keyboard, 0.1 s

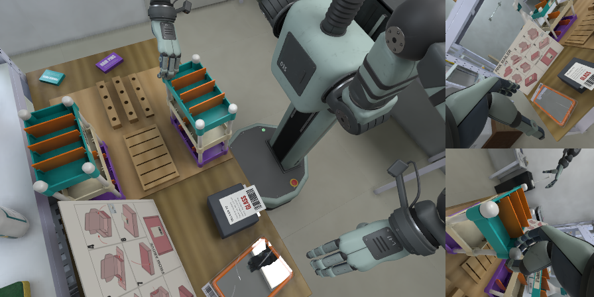R -110 510 472, -30 93 -21, 46 -5 -88, 27, tips 12 19 104, 18 59 106, 3 59 105, -10 57 103. L 239 458 39, 0 100 0, 91 0 41, 81, tips 13 10 103, 18 -89 104, 3 -89 105, -11 -90 102. Base. Camera 1576, 7 90 44, 100 -8 0

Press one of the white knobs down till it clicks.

R> r4
